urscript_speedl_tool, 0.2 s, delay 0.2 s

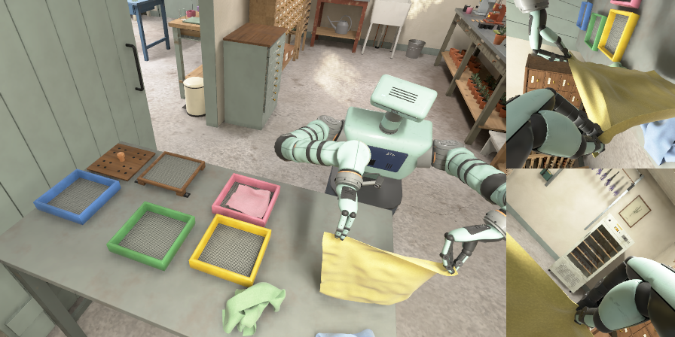R 234 555 443, -14 91 -39, -29 -41 -86, 0, tips 11 33 105, 16 42 105, 4 39 105. L 461 555 364, -15 88 -45, 97 4 -25, 0, tips 11 -37 105, 19 -40 105, 3 -43 106. Base. Camera 858, 3 63 77, 100 -4 0

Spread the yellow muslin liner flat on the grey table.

speedl(in_tool([-0.025, -0.028, 0.030, -0.01, 0.00, 0.02]), a=5) # right
rq_move(255) # right
set_thumb([0.000, 0.000, 0.000]) # right
set_index([0.000, 0.000, 0.000]) # right
set_middle([0.000, 0.000, 0.000]) # right
speedl(in_tool([0.035, -0.021, 0.025, 0.02, -0.01, -0.01]), a=5) # left
rq_move(255) # left
set_thumb([0.000, 0.000, 0.000]) # left
set_index([0.000, 0.000, 0.000]) # left
set_middle([0.000, 0.000, 0.000]) # left
set_base([0.000, 0.000, 0.00])
